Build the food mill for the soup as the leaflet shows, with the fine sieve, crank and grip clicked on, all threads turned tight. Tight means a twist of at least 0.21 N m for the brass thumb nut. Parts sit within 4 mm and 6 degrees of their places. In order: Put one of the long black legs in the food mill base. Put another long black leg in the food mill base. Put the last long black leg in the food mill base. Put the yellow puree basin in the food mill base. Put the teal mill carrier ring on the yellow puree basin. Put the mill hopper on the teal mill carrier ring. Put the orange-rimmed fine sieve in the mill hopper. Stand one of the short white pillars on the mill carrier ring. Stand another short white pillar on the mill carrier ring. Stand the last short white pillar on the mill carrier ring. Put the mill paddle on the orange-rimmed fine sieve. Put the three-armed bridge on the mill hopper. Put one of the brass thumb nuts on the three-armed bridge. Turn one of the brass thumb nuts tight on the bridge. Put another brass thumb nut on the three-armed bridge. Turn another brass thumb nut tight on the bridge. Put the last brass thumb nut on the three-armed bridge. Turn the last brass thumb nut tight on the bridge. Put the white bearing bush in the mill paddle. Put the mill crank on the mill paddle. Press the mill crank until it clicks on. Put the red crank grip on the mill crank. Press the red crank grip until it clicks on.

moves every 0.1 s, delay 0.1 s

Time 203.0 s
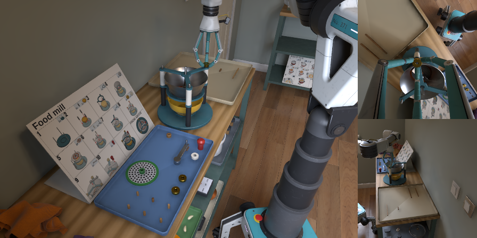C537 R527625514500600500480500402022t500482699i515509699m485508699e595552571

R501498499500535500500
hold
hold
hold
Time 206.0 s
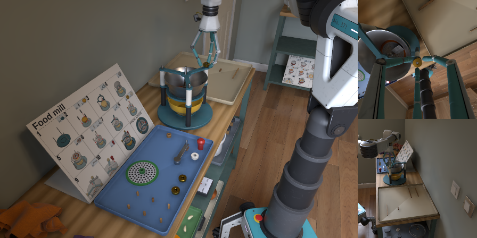C537 R527625514500600500598500522034t500477699i520512700m480511700e595553571

R501499499500417500500
R501498499500416501500
R501498499500416500500
R501499499500416500500
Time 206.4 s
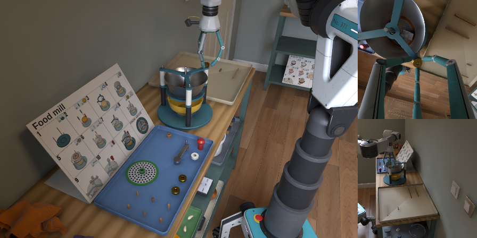C537 R527625514500600500544500590034t500477699i520512700m480511700e594553571

R501499499500417500500
R501499499500417500500
R502498498500417500500
R502499498500416500500
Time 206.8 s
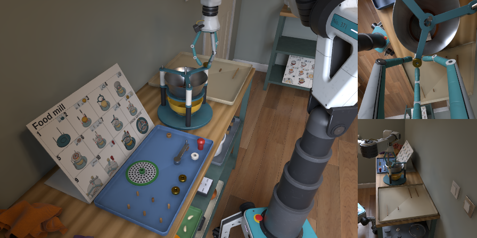C537 R527625514500600500458500591034t500477699i520512700m480511700e594552571

R502499498500416500500e504500501
R501499499500416500500t500502500i497498500m503499500
R501498499500417500500t500504500i495497500m505498500
R501498499500421500500t500504500
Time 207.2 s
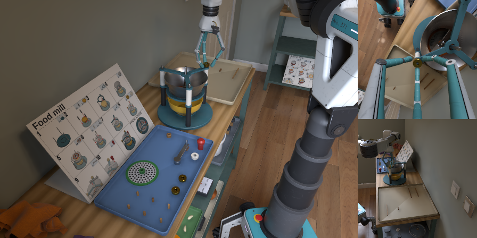C537 R527625514500600500403500523031t500478699i519511700m481511700e595552571

R501499499500442500500t500504500i496498500m504498500
R501499499500470500500t500501500i497498499m502498499
R501499499500510500500t500507498i490494496m511494496
R501499499500543500500t500514495i482489492m519491492
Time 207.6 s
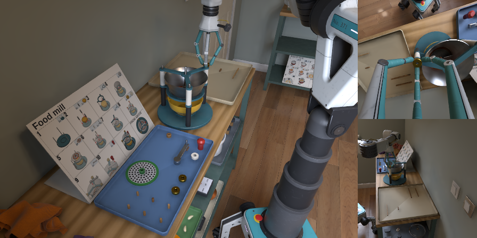C537 R527625514500600500406500466024t500481699i515509700m484508700e595552571

R501499498500566500500t500517494i478487491m523489491
R501498498500577500500t500513496i481491493m518489493
R501498498500581500500t500509497i483494494m513490495
R501498498500583500500i483495494
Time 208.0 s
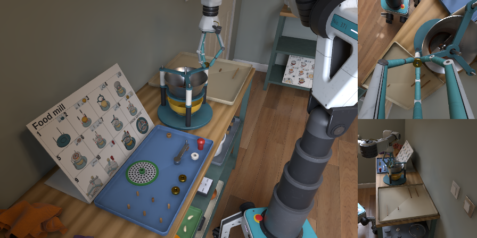C537 R527625514500600500405500531021t500483698i516507699m486509699e595552571

R501498499500583500500t500510497
R501498499500584500500
R501498499500584500500e503500501
R501498499500584500500
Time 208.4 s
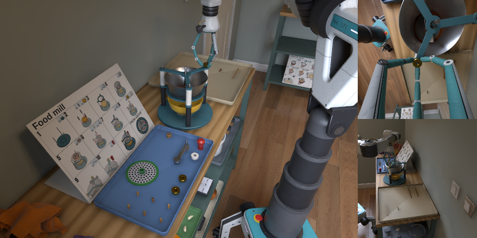C537 R527625514500600500465500594022t500483698i515508699m485509699e595552571

R501498499500583500500
R502498499500583500500
R502498499500584500500
R502498498501584500500
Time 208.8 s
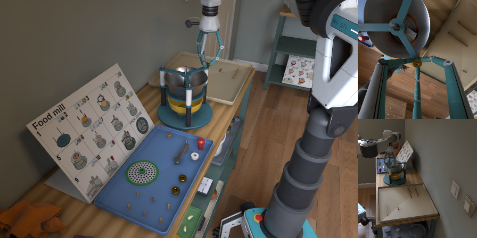C537 R527625514500600500551500586022t500483698i515508699m485509699e595552571

R502498498501584500500i483495494m514490494
R502498498500583500500
R502498498500583500500
R502498498500583500500t500511497i481495494m515489494e504500501
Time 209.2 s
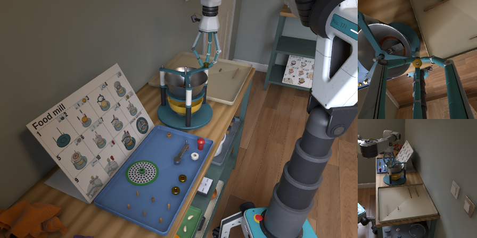C537 R527625514500600500599500513022t500483698i515508699m485509699e595552571

R501498498500584500500t500513496i479494493m517488493
R501498498500584500500t500515495i477492492m520487492
R501498498500584500500t500516495i476491491m521486491
R501498498500583500500
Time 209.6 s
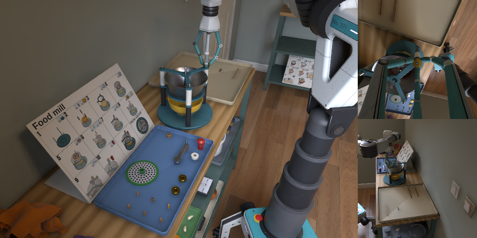C537 R527625514500600500572500431021t500483698i515508699m485508699e595552571

R501498498500583500500
R501498498500584500500
R501498498500584500500t500512496i480494493m518488493
R501498498500580500500t500510497i483496495m515491495
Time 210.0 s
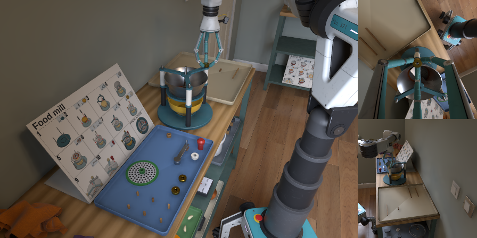C537 R527625514500600500491500400021t500483698i514508699m485508699e595552571

R501498498500559500500
hold
Rm515490494
R500498499500505500500
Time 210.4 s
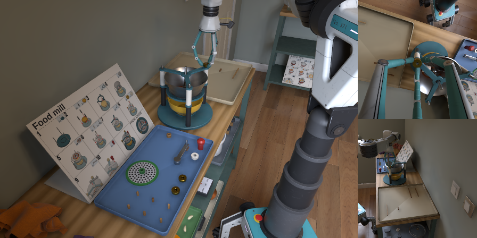C537 R527625514500600500436500423022t500483698i514508699m484508699e595552571

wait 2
Rt500508497i487496495m513493495
Rt500503500i495498499m504498499
Rt500499500i501500500m499500500
Rt500499500i501501500m498500500
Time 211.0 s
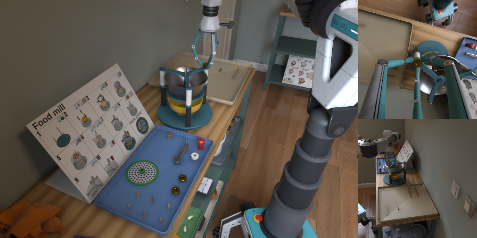C537 R527625514500600500434500425024t500481699i516508700m484509699e595552571

Rt500499500i501501500m498501500
Rt500498500i501502500m498501500
Rt500498500i502502500m498502500
hold
R502499498i502501500m498501500
Rt500499500i502501500m499501500
R502499499500496500500
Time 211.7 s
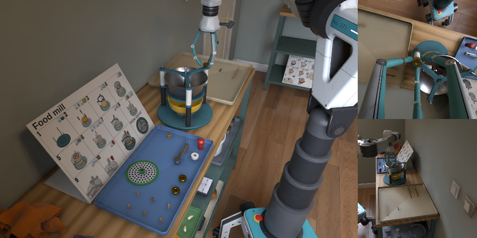C537 R527625514500600500434500425032t500478699i519511700m480511700e595552571

R501499499500475500500
R501499499500451500500
R501499499500432500500
R501499498500423500500
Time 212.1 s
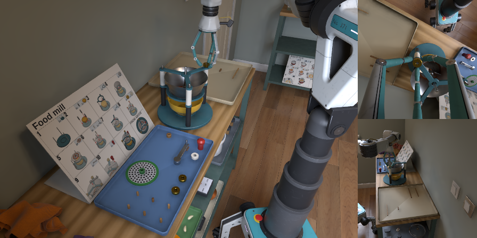C537 R527625514500600500459500409033t500477699i520512700m480511700e595552571

R501499498500419500500
R501499498500417500500
R501499499500417500500
R501498499500416501500
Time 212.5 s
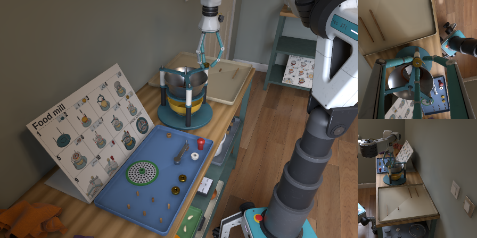C537 R527625514500600500543499410033t500477699i520512700m480511700e595552571

R502498499500417501500
R502498499500417501500
R502499498500417500500
R501499498500416500500
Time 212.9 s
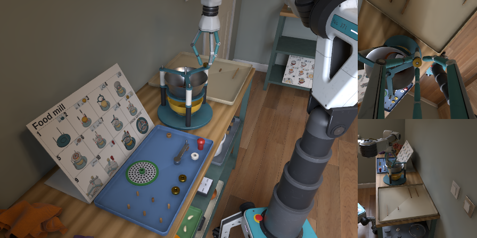C537 R527625514500600500597500477033t500477699i520512700m480511700e595551571

R501499498500416500500
R501498499500416500500e503500501
R501498499500417500500
R501499499500417500500
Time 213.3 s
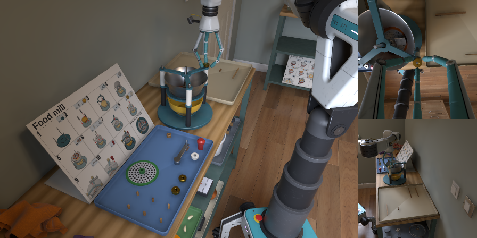C537 R527625514501600500579500562033t500477699i520512700m480511700e595551571

R501499499500417500500
R501499499500417500500
R501499499500416500500
R501499499500416500500
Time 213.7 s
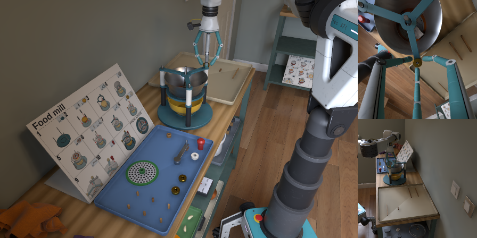C537 R527625514501600500501500600033t500477699i520512700m480511700e594552571

R501498499500416500500
R501498498499417500500
R501499498499417500500
R501499498500417500500t500502501i497498500m503499500e505500502
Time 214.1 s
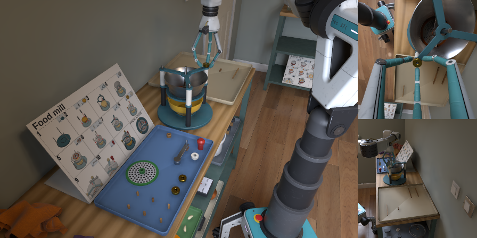C537 R527625514500600500422500563033t500477699i520512700m480511700e594552571

R501499499500417500500t500504501i495497500m504498500
R501498499500421500500t500505500i495497500m504498500
R501499499500441500500t500502499i498499499m501499499
R501499499500469500500t500507498i492495497m508495498
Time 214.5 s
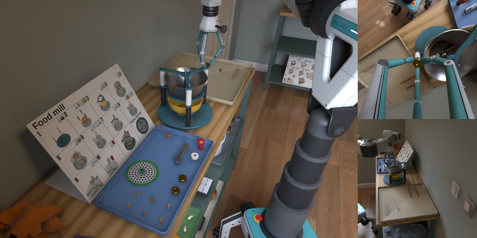C537 R527625514500600500402500482025t500481700i516509700m483510700e595552571

R501499499500508500500t500513496i485491494m516492494
R501498498500540500500t500513496i485490494m517492494
R501498498500561500500i484490494m517493494
R501498498500571500500t500512496m516492494
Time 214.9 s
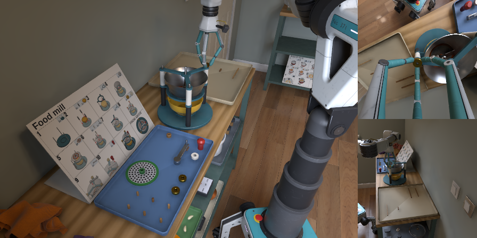C537 R527625514500600500401500488022t500483699i515508699m485509699e595552571

R501498498500575500500i482490493
R501498498500576500500t500514496i481490493m518491494
R501498498501577500500t500514495i480489492m519490493
R501498498501577500500t500515495i479489492
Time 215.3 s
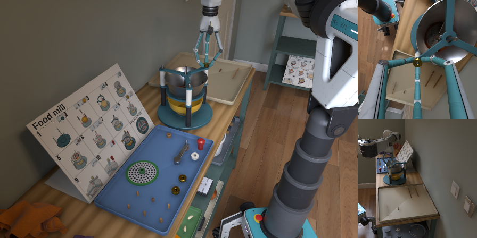C537 R527626514500600500422500563021t500483699i515509699m485509699e595552571

R501498498501577500500i479488491m520489492
R501498499500577500500i478488491
R501498499500577501500t500515495m521489492
R501498499500577501500t500516495i477487491e505500501
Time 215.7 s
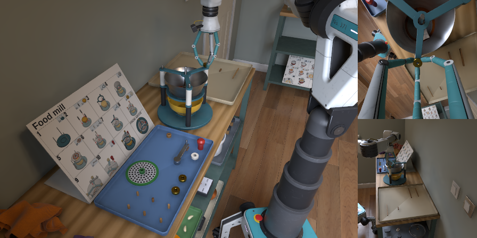C537 R527626514501600500493500600021t500484699i515509699m486509699e594552571

R501498499500577500500m521489491
R501498499500577500500i476488490
R501498499500577500500
R501498499500577500500
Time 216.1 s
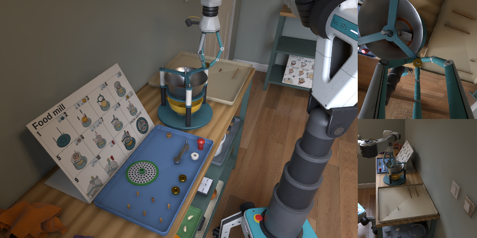C537 R527626513500600500569500572021t500484699i515508699m486509699e595552571

R501498499500577500500
R501498499500577500500
R501498499500577500500
R502498499500577500500i476490491m520487492
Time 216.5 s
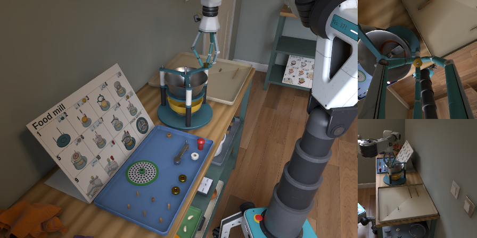C537 R527626513500600499600500499021t500484699i516507699m487510699e595552571

R502498500500577500500
R502498500500574499500i474492491m517485492
R502498498500555500500t500513496i476498492m513483493
Rt500514495i474502492m513478492
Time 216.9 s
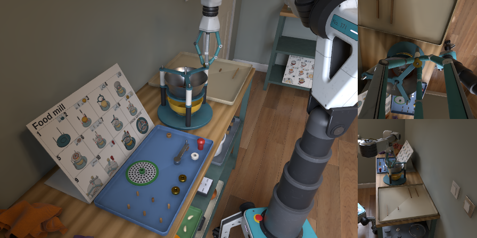C537 R527626514500600500568500427020t500484699i516501699m490515699e595551571

R502498497500514500500i473504492m512476492
Ri473505492m511475492
Ri473506492m510474492
hold
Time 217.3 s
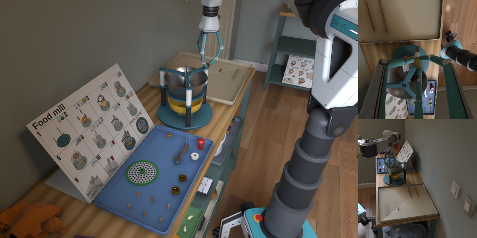C537 R527626514500600500553500415020t500484699i516502699m489514699e595551571

R501498498500503500500t501515495i472505491m511473491
R501498498500514500500
R500498497500527500500t501516495i472505491m512472490
R500498497500538500500
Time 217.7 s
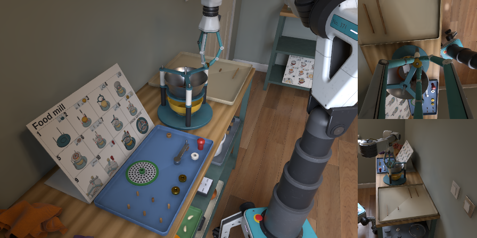C537 R527626514500600500547500412020t500484699i515502699m488513699e595551571

R500498497500541500500
R500498498500532500500
hold
R500498498500509500500
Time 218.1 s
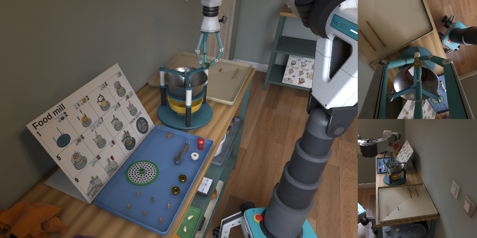C537 R527626514500600500511500401020t500484699i515502699m488513699e595551571

hold
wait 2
Rt501512496i481498494m513484493
Rt500504499i493502498m503493498
Rt500499500i500501500m499500500
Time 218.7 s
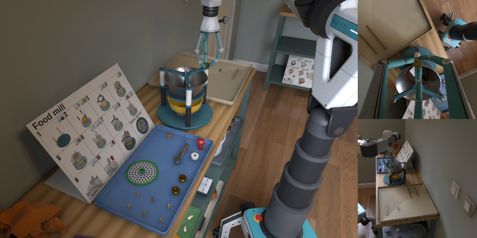C537 R527626514500600500507500400021t500484699i516500699m489514698e595551571

Rt500499500i500502500m497500500
Rt500498500i500503500m497500500
Rt500498500i501503500m497500500
Rt500495500i505507500m495501500
Rt500492500i507511500m492501500
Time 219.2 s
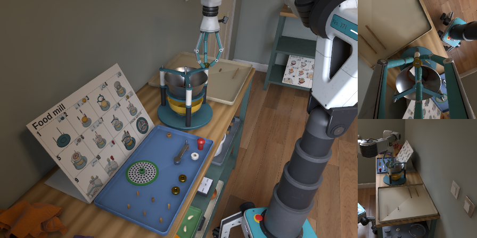C537 R527625514500600500506500400027t500481699i519502699m486515699e595551571

Ri505510501m493500501
Ri501505501m495499501
R502497499
R502489498i499500500
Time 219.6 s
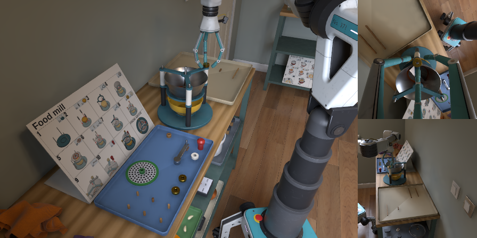C537 R527625514500600500506500400042t500473699i525513700m478515699e595551571

R501478497500499500500
R499465488500495500500
R496458477500489500500
R491466459500480500500
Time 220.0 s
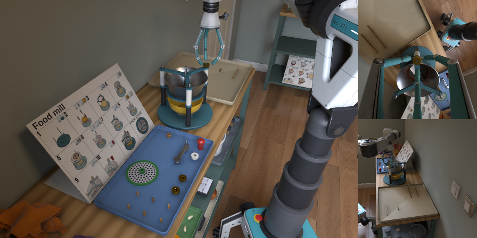C537 R527620513500600500508500400042t500473699i524513700m477514700e594552571

R488481444500473500500e437533484
R485496434500467500500e427536475
R484505430501465500500e426534470
R485509428501464500500e427531463
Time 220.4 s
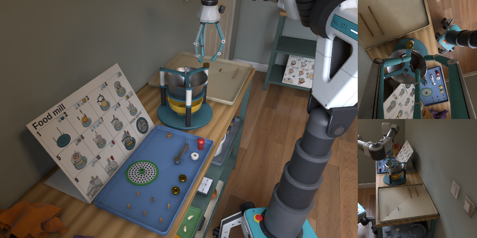C537 R524613499500600499532499405042t500473699i524513700m477514700e576562566

R485511427500464500500e432520460
R485512427500464500500e437508458
R485512428500464501500e443497458
R485512429500464501500e447495456
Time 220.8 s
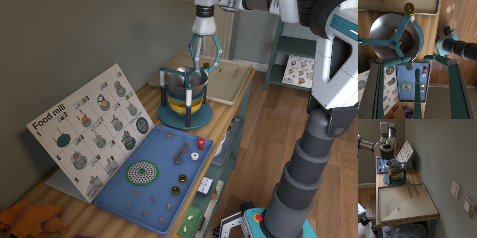C537 R518617476501600500566500425042t500473699i524513700m477514700e552570553

R485512428500464501500e449492451
R485512429500464500500e453492450
R485512428500464500500e456496446
R485513429499464500500e461502443
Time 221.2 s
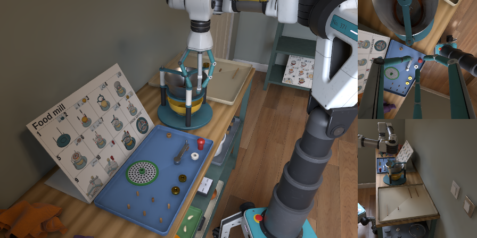C537 R513621454500600501590500456042t500473699i524513700m477514700e534568537

R485513428499464501500e465505442
R485515429499464501500
R486518430499464501500
R486526433499466501500
